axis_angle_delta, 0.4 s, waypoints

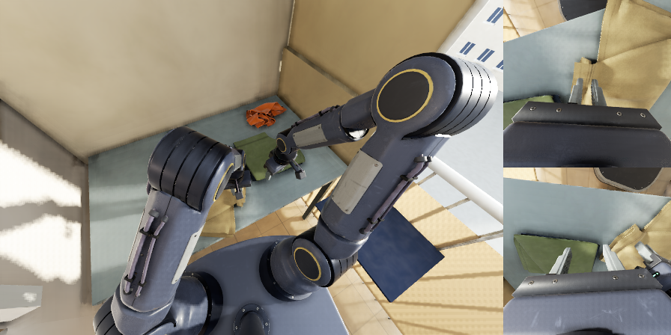R 386 -231 932, 17 6 -98, -35 94 0, 60. L 382 -71 865, 0 0 -100, 17 98 1, 15. Base. Camera 40 -24 1540, 54 -17 -83, -31 -95 0

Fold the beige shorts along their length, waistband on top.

right position: 0.0 0.0 0.0; gripper: 6.0
left position: -1.8 -0.8 -5.1; rotation: -0.06 0.06 -1.00 5.1
base: 0.0 0.0 0.0
